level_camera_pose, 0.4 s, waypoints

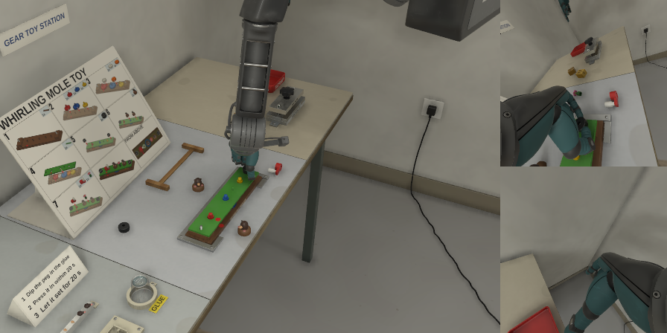R 96 662 1745, -20 95 -25, -13 22 97, 72, tips 15 -12 123, 16 105 124, 6 44 75, -10 40 66. L 3 840 1111, 1 100 1, 15 1 -99, 10, tips 20 -29 106, 18 -64 107, 6 -43 68, -10 -40 60. Base. Camera 862, 1 59 80, 100 -1 0
R524666686480595475487522597072t500500500i500500500m500500500r500500500 L501710528501600501515501401010t500500500i500500500m500500500r500500500 B500500500

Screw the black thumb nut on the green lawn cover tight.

L500710528501600502577501436016t499504501i499496500m500500502r500500502
